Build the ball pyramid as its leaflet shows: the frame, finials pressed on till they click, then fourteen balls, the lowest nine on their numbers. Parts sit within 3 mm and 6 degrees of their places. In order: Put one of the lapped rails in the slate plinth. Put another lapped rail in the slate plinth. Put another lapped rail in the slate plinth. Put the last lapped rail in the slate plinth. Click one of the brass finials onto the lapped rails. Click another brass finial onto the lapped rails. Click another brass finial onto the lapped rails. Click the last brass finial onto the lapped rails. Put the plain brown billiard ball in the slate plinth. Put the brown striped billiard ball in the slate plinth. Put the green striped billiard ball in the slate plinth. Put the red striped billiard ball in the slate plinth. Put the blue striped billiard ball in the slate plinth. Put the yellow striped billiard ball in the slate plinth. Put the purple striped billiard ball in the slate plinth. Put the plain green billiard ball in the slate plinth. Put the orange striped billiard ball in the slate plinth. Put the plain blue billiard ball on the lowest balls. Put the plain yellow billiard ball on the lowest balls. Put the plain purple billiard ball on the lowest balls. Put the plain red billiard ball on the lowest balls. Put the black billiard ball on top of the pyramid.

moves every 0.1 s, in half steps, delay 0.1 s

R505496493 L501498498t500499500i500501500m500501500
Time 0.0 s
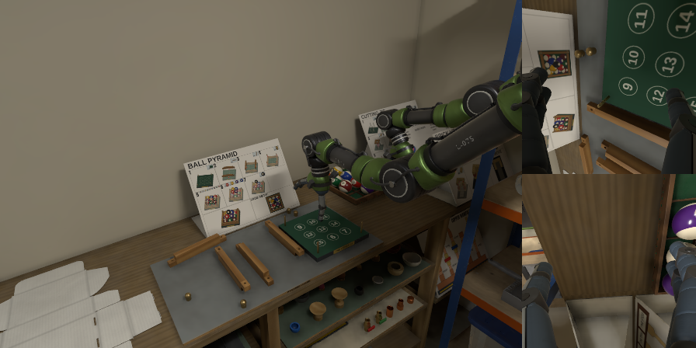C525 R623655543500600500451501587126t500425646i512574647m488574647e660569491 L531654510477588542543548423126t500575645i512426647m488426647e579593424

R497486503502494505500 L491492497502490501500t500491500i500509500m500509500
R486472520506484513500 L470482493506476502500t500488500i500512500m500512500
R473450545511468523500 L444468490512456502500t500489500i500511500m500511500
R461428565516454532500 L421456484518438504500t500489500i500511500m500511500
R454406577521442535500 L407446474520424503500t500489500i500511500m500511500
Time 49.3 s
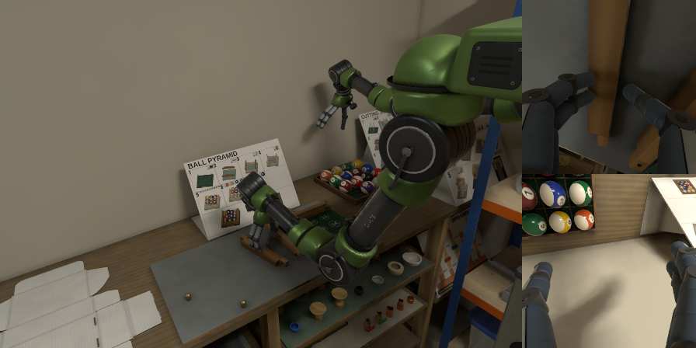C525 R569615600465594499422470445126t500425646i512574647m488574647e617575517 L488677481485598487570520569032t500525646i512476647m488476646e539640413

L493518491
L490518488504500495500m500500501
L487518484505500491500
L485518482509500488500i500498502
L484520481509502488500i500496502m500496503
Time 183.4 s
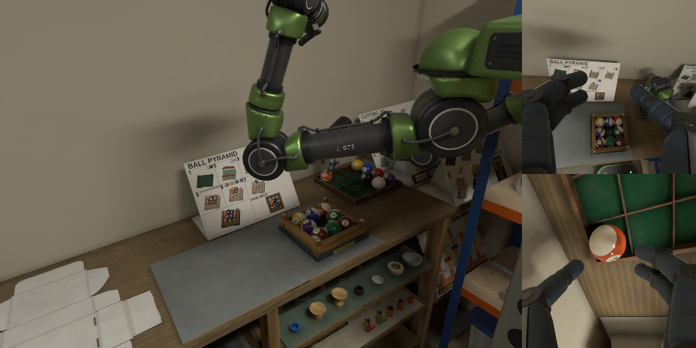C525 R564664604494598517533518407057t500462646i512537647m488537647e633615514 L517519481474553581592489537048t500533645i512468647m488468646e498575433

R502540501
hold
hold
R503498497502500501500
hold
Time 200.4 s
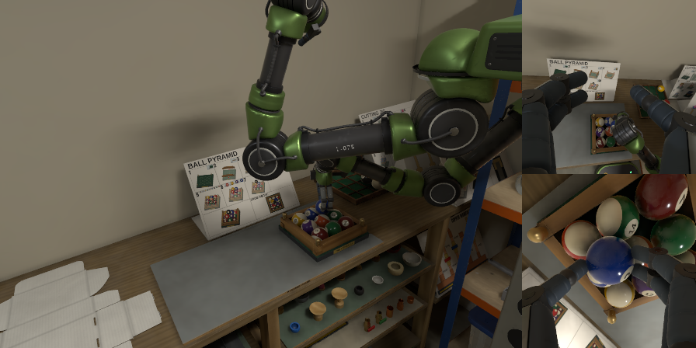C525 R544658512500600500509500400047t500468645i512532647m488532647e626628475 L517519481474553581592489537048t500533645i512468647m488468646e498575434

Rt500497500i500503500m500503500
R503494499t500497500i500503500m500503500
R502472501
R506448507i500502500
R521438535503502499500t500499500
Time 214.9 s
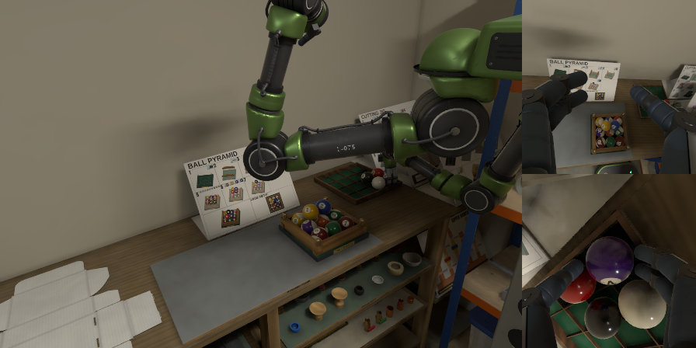C525 R631674586518594529494530405057t500462645i512536646m488537647e668645484 L517519481474553581592489537048t500533645i512468647m488468646e498575433

Rt500505500m500495500
R503498499500498500500t500501500i500495500m500495500
Rt500508498i500492499m500492499
Rt500519495i500486497m500485497
Rt500529491i500480495m500480495
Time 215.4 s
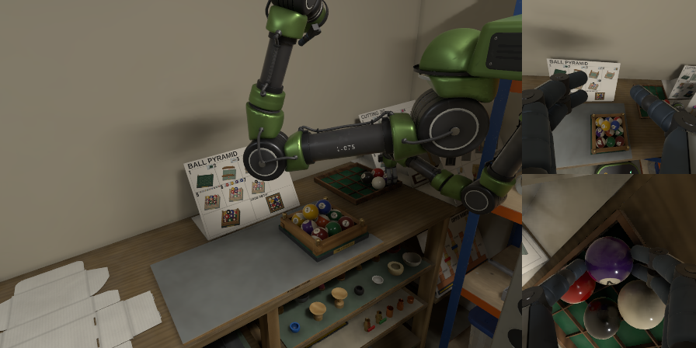C525 R631674586518594529494530405048t500466645i512532646m488532647e668645484 L517519481474553581592489537048t500533645i512468647m488468646e498575433

Rt500527491m500480494
R502494501t500527491i500478494m500478494
R503474499m500477494
R503444499t500526492
R503410499
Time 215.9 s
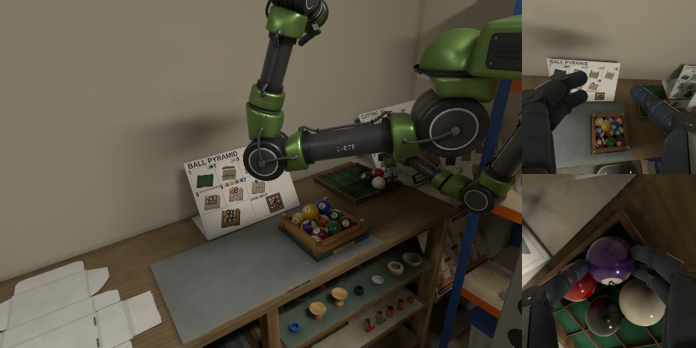C525 R631672586518594529494530405046t500469644i512532646m488532647e668645484 L517519481474553581592489537048t500533645i512468647m488468646e498575433

R499386497
R490378488
R475388469499500502500
R452420444498500506500
R433456422497500508500
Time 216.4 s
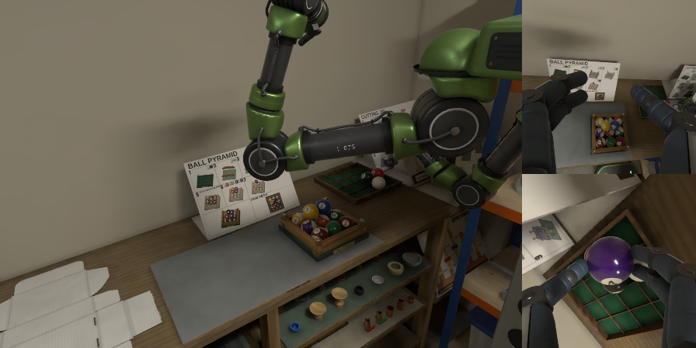C525 R628649583517594529494530405046t500469644i512532646m488532647e664643489 L517519481474553581592489537048t500533645i512468647m488468646e498575433

R421482409498498510500
R416494403498498510500
R416498403497498509500
R416498403496500511500
R418500406496500511500
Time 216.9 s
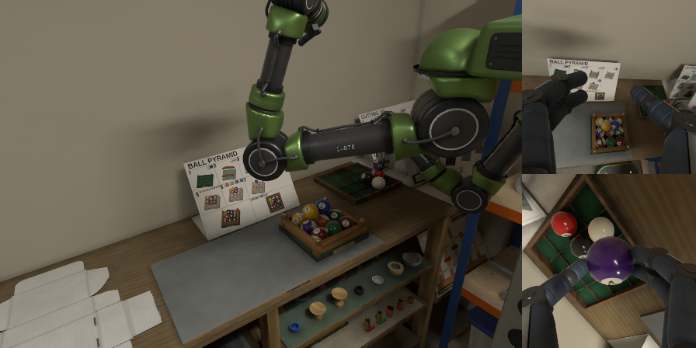C525 R610645563510595528493529404046t500469644i512532646m488532647e659643484 L517519481474553581592489537048t500533645i512468647m488468646e498575433

R416500403496498511500
R416498403497498509500
R416498403497498509500
R416498403496500511500
R416498405496500511500
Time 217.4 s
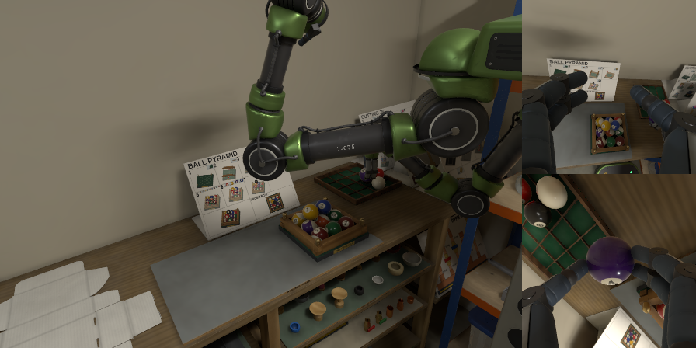C525 R590645541503597526492526404046t500469644i512532646m488532647e654643478 L517519481474553581592489537048t500533645i512468647m488468646e498575434

R416498405498500512500
R418498406498498510500
R418498404496498511500
R416496403496498511500
R416498403496500511500
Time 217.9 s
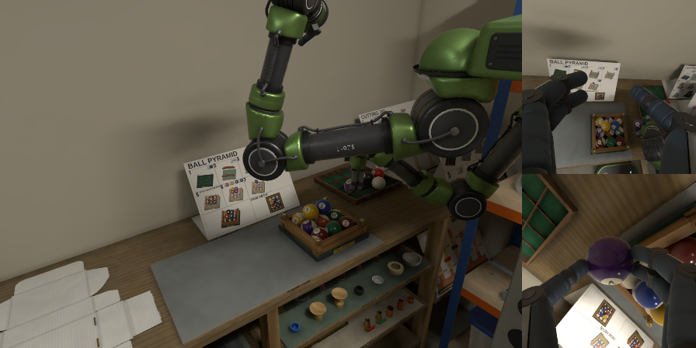C525 R571645520495597524491523403046t500469644i512532646m488532647e645640472 L517519481474553581592489537048t500533645i512468647m488468646e498575434

R418500404498500510500
R423514410498500510500
R432532419497498509500
R456550445
R480558473
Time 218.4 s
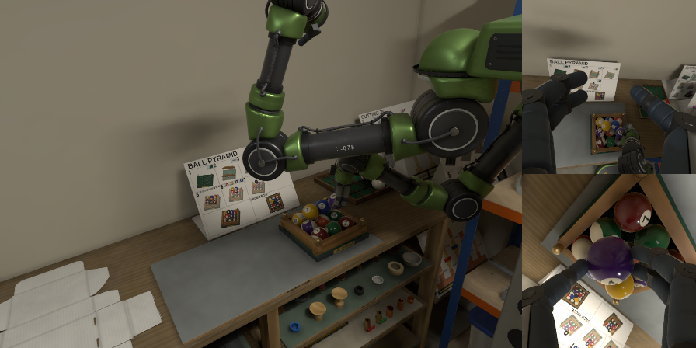C525 R553649500488597522489521403046t500469644i512532646m488532647e637636466 L517519481474553581592489537048t500533645i512468647m488468646e498575434

R498552493
R504538500
R504520500
hold
R503500499
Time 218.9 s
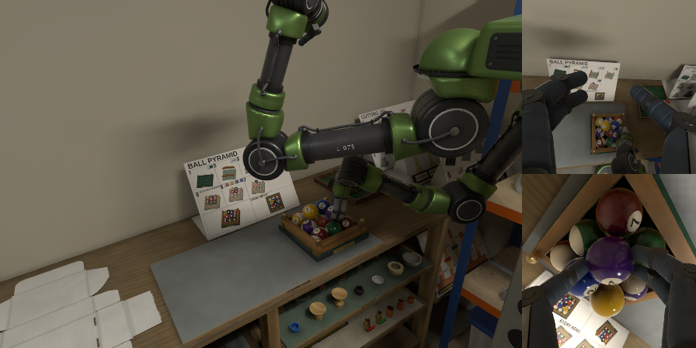C525 R552658498487597522489520403046t500469644i512532646m488532647e639637464 L517519481474553581592489537048t500533645i512468647m488468646e498575434

hold
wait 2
Rt500516496i500486497m500486497
Rt500503500i500498500m500497500
R502500501502498501500t500499500i500501500m500501500
Rt500498500i500502500m500502500
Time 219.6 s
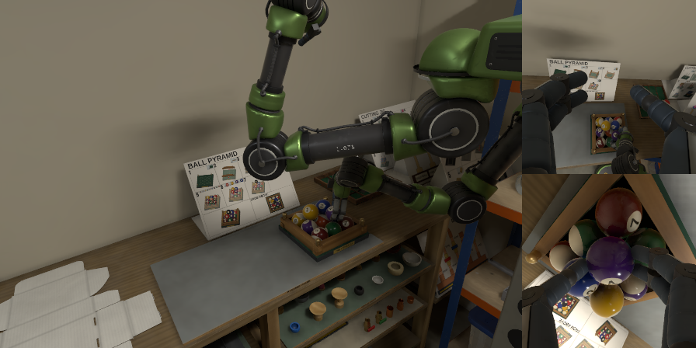C525 R552658498487597522490520403047t500468645i512532646m488533647e639638464 L517519481474553581592489537048t500533645i512468647m488468646e498575434

Rt500497500i500503500m500503500
Rt500497500
Ri500502500m500502500
R503494499
R503470499
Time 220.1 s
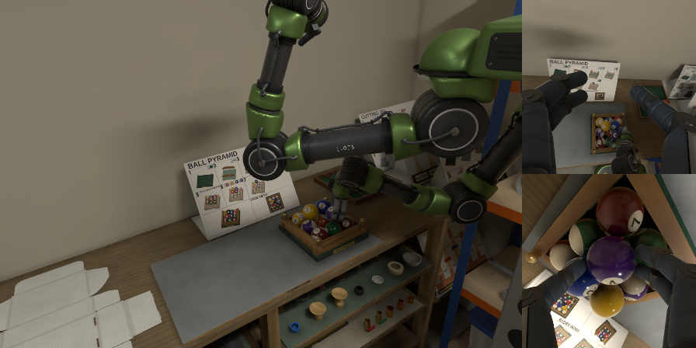C525 R552659499487597522490521403054t500465645i512536647m488537647e639638464 L517519481474553581592489537048t500533645i512468647m488468646e498575434

R507446505
R526438533499500497500t500499500
R550448566500502494500t500498501
R569468591499502491500
R575486602501502492500
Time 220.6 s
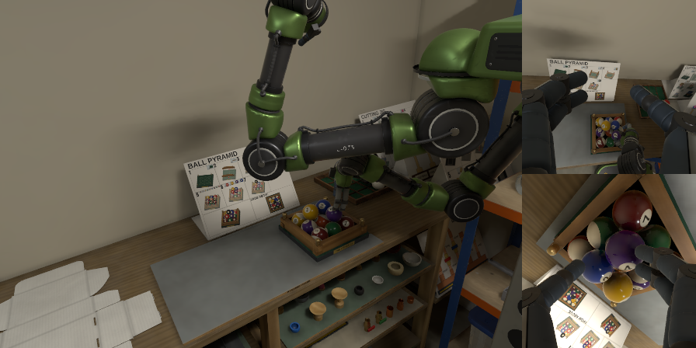C525 R555649504488597522490521403056t500464645i512537646m488537647e638637466 L517519480474553581592489537048t500533645i512468647m488468646e498575434

R578494608502502490500
R578498608502502490500
R578498606502502490500
R578498606502500490500
R580498606502500490500
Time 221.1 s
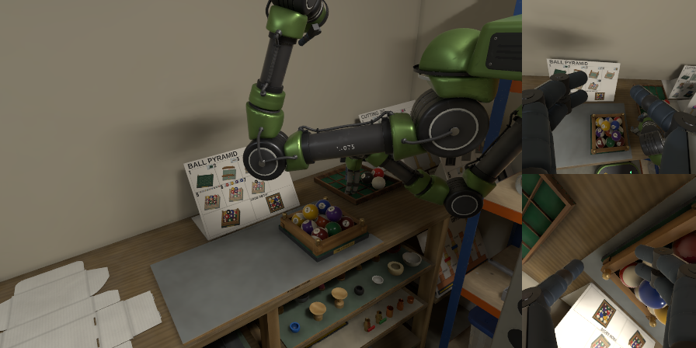C525 R572648527495597522491522403057t500462646i512537646m488537647e644639475 L517519481474553581592489537048t500533645i512468647m488468646e498575434

R579498608502502490500
R578500608502502490500
R578498608502502490500
R578498608503502491500
R578498608503502491500
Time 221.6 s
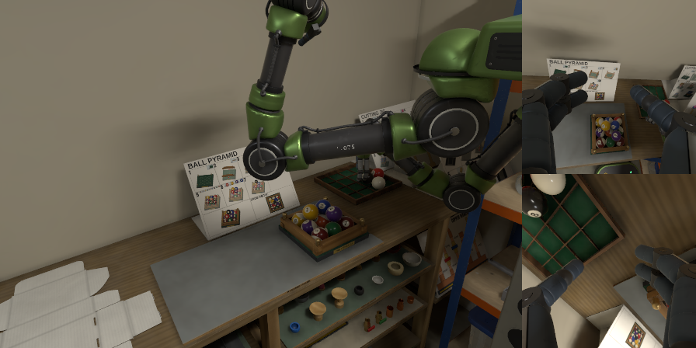C525 R588648552503597522492522403057t500462646i512537646m488537647e650640483 L517519481474553581592489537048t500533645i512468647m488468646e498575434

R578500606503502491500
R578498606501502492500
R578498606501502492500
R578498608502502490500
R578500606503500491500
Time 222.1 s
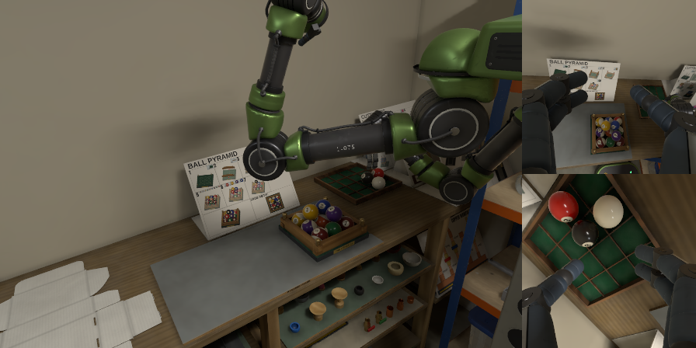C525 R604648573510597523492524403057t500462646i512537646m488537647e653638492 L517519481474553581592489537048t500533645i512468647m488468646e498575433

R577506603503500491500
R570528592503502492500
R559554577502502494500
R538574548
R518582521501500498500
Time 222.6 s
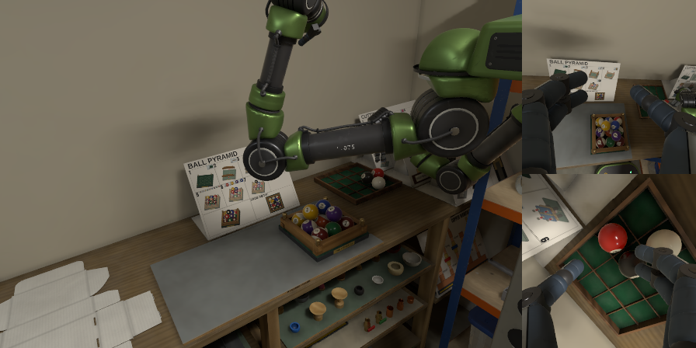C525 R621652598517596523493525403057t500462646i512537646m488537647e656635502 L517519481474553581592489537048t500533645i512468647m488468646e498575433

R506578502
R503564497
R503540497
R503520499
hold
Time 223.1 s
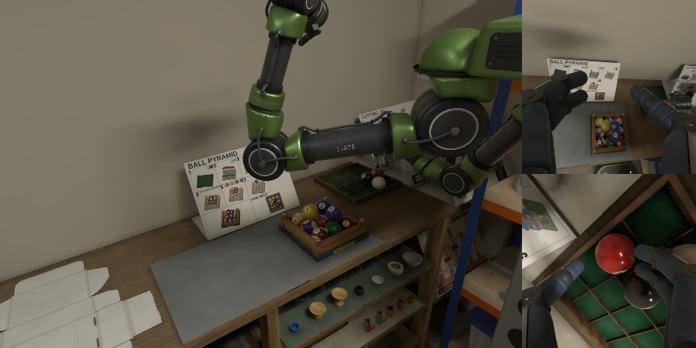C525 R623668601518595524493525403057t500462646i512537646m488537647e658637500 L517519481474553581592489537048t500533645i512468647m488468646e498575433

hold
hold
R503510499
R503522499
R503532499
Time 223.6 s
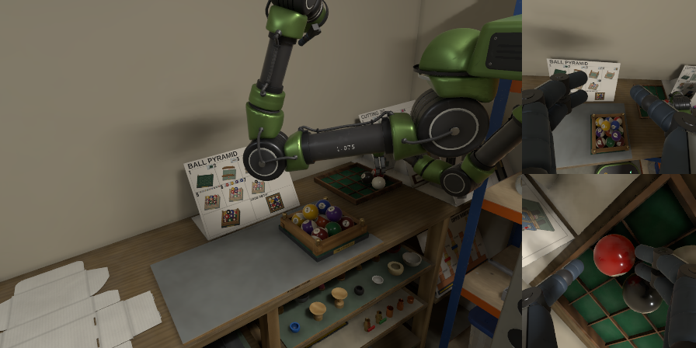C525 R623669601518595524493525404057t500462646i512537646m488537647e658637500 L517519481474553581592489537048t500533645i512468647m488468646e498575433

R503530499
R503520499
hold
hold
hold
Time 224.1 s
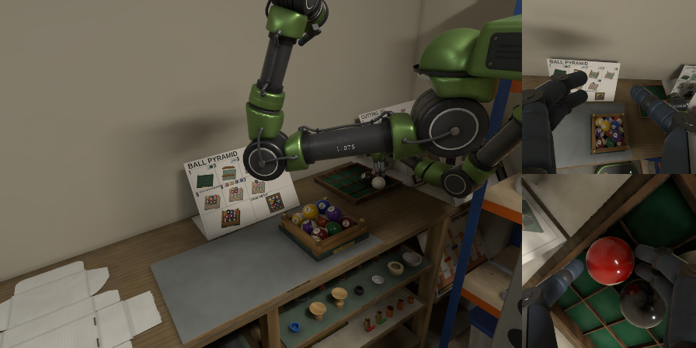C525 R623674601518595524493525404057t500462646i512537646m488537647e659638499 L517519481474553581592489537048t500533645i512468647m488468646e498575433

Rt500504500i500496500m500496500
R502498501502498501500t500505500i500495500m500495500
Rt500505500i500495500m500495500
Rt500505500i500495500m500495500
Rt500505499m500496499
Rt500515496i500489498m500488497
Rt500525492i500481495m500480495
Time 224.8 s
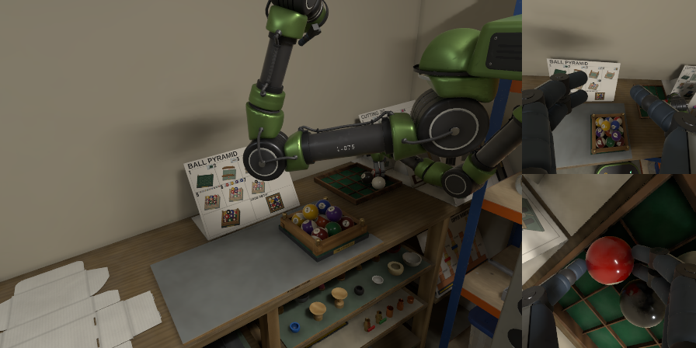C525 R623674601518595525494526404049t500467646i512533647m488533647e659638499 L517519481474553581592489537048t500533645i512468647m488468646e498575433

R503494499t500527490i500479494m500478494
R503472499t500527491i500477494m500477494
R503442499
R503406499
R501382498
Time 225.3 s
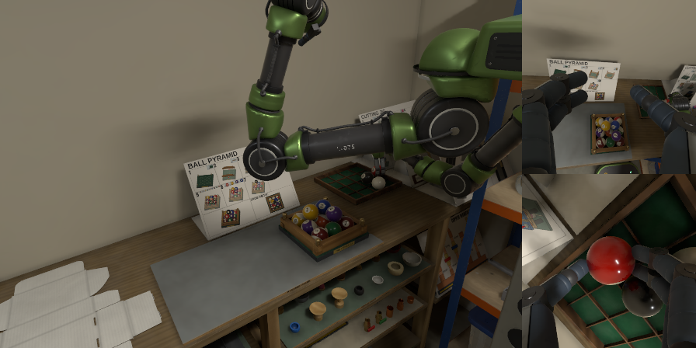C525 R623668601518595525494526404046t500469644i512532647m488533647e659638499 L517519481474553581592489537048t500533645i512468647m488468646e498575433

R498370493
R491374484497500501500
R469400457497500503500
R448434427496500505500
R430466406497502508500
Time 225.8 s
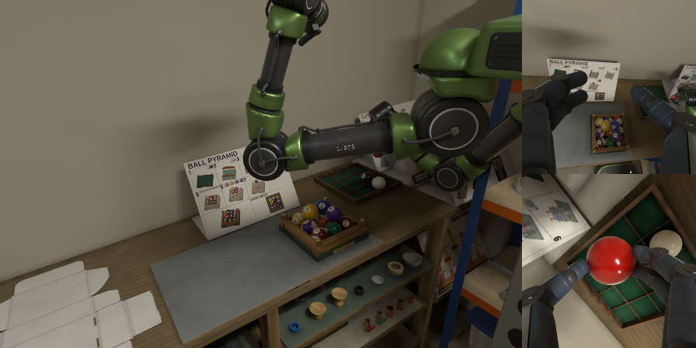C525 R619643597516596524493525403046t500469644i512532647m488533647e654634504 L517519481474553581592489537048t500533645i512468647m488468646e498575433

R425486398497502509500
R422494394497502509500
R422498394495502509500
R422500394495502509500
R422500394495502509500
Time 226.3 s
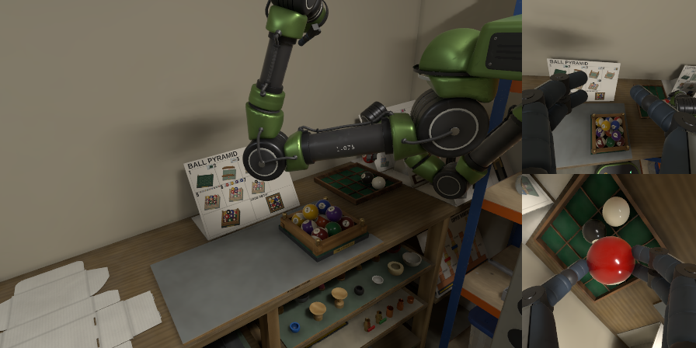C525 R602640574510597521491522403046t500469644i512532647m488533647e649636495 L517519481474553581592489537048t500533645i512468647m488468646e498575433

R424498395497502509500
R422498394497502509500
R424498395497502509500
R422498394495500509500
R424498395495500509500
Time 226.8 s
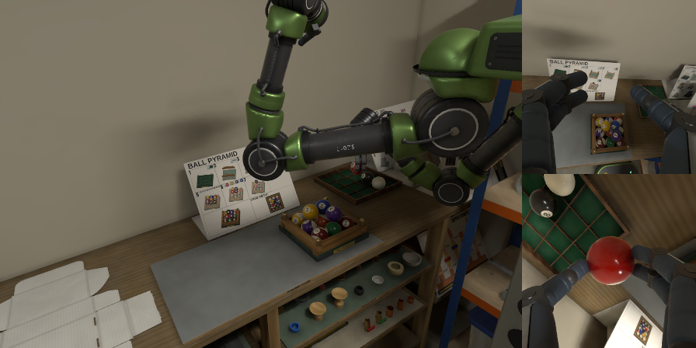C525 R584641550504598519488519403046t500469644i512532647m488533647e643636487 L517519481474553581592489537048t500533645i512468647m488468646e498575433

R424498395497502509500
R424498395496502511500
R422498394496502511500
R422498394497502509500
R422496394497502509500
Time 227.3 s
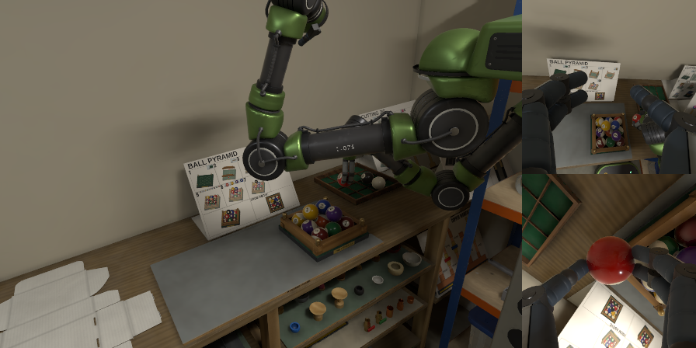C525 R566641527497599516485516402046t500469644i512532647m488533647e636634478 L517519481474553581592489537048t500533645i512468647m488468646e498575434

R424498395497502509500
R424496395496502511500
R424498395496502511500
R425504398497502509500
R437532411497502508500
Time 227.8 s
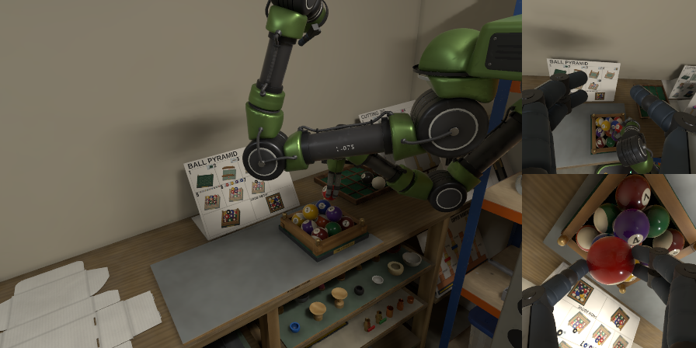C525 R548641503490598514483512402046t500469644i512532647m488533647e627630470 L517519481474553581592489537048t500533645i512468647m488468646e498575434

R449560430497502508500
R471576457
R490572481
R502558494t500525492i500477493
R504540500
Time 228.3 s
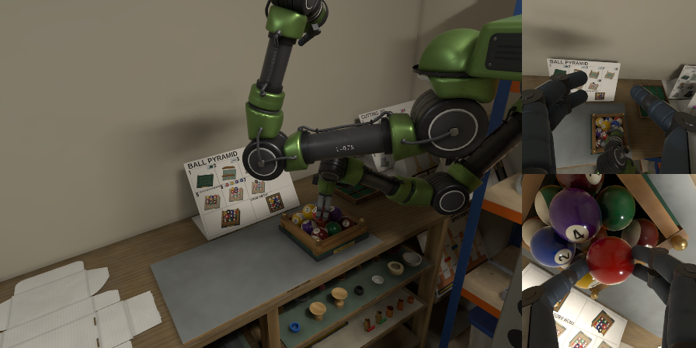C525 R539654492487598513481511402046t500469644i512532647m488533647e625628464 L517519481474553581592489537048t500533645i512468647m488468646e498575434

R504522500
hold
R503500499
hold
hold
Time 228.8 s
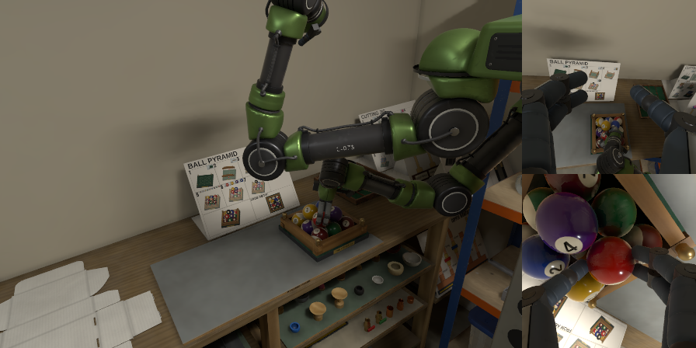C525 R539658492487598513481511402046t500469644i512532646m488533647e626630464 L517519480474553581592489537048t500533645i512468647m488468646e498575434

R502500501500498500500t500519495i500482496m500482496
Rt500507499i500494499m500494499
Rt500499500i500501500m500501500
Rt500498500i500502500m500502500
Rt500497500i500503500m500503500
R503496499t500497500i500503500m500503500
R504472500
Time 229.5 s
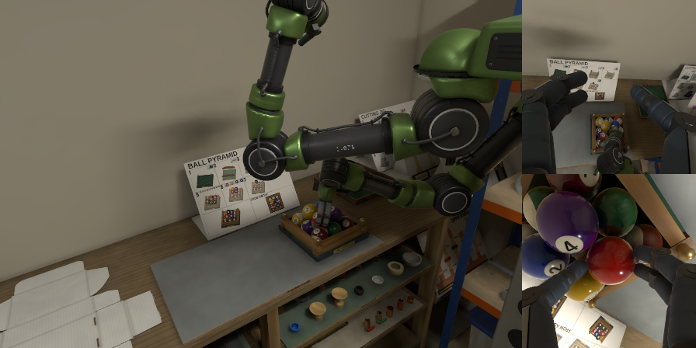C525 R539659492487598513482510402051t500467645i512535646m488535647e626630464 L517519481474553581592489537048t500533645i512468647m488468646e498575434

R509446505
R526436533498502499500t500498500
R549446565497504497500m500499500
R566468593497508497500t500498501
R574486604497508497500
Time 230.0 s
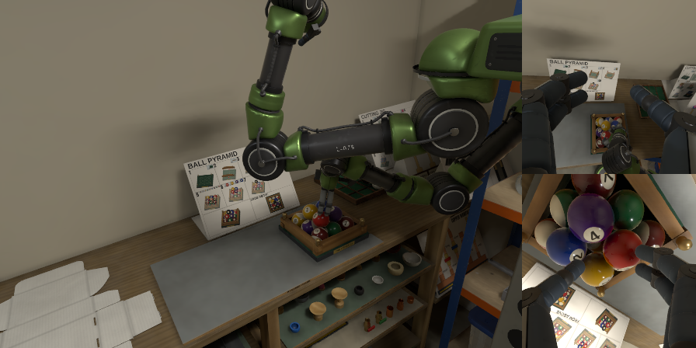C525 R543649497487598512481510402056t500464645i512537646m488537647e626629466 L517519480474553581592489537048t500533645i512468647m488468646e498575434

R578496608497508497500
R578498606495508496500
R578498606496510494500
R578498606498510495500
R578498608498508495500
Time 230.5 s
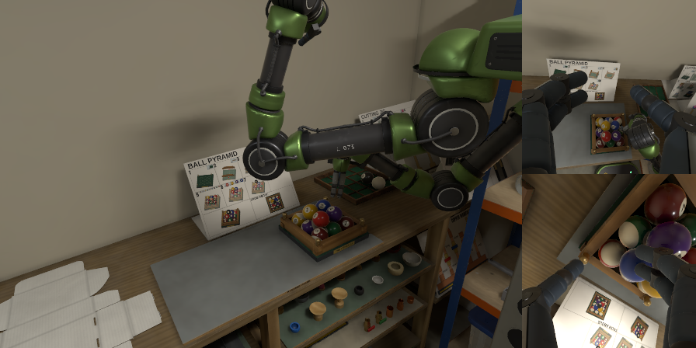C525 R559648520491599509475507403057t500462646i512537646m488537647e633633476 L517519481474553581592489537048t500533645i512468647m488468646e498575434

R578498608497508497500
R578498608495508496500
R578500608497508497500
R578498608497508497500
R578498606497510497500
